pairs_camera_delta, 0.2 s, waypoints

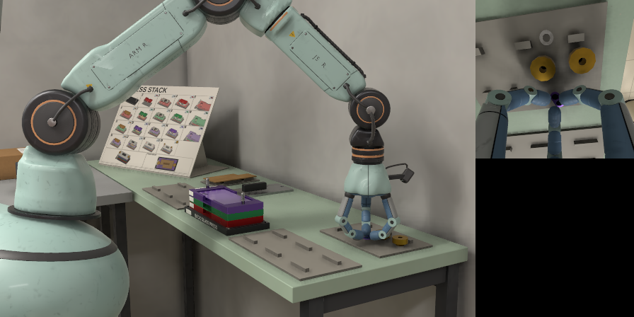R 249 153 1163, 2 98 17, -17 17 -97, 14, tips 0 -15 132, 14 8 133, -13 7 132. Base. Camera 374, -2 -98 -17

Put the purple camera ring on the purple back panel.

position x=+0 y=-8 z=-2 grip=-14 thumb thumb_x=+0 thumb_y=+4 thumb_z=-3 index index_x=-6 index_y=-3 index_z=-4 middle middle_x=+6 middle_y=-3 middle_z=-4 | base forward=+0 left=+0 turn_left=+0.0
